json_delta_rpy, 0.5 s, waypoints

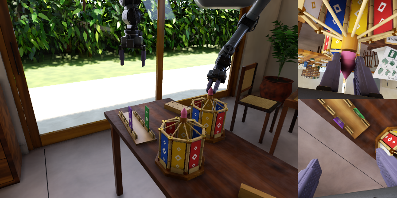R 311 -435 418, 0 0 -100, 0 100 0, 94. L 182 -33 261, 71 -32 -62, 43 90 3, 25. Base. Camera 1191 -200 600, -91 -16 -38, -18 98 1

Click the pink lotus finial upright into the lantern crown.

{"left": {"position": {"x": -0.5, "y": 0.3, "z": -12.4}, "rotation": {"roll": 0.1, "pitch": 0.6, "yaw": 0.0}, "grip": 0.13}, "base": {"forward": -0.1, "left": 0.3, "turn_left": -0.1}}
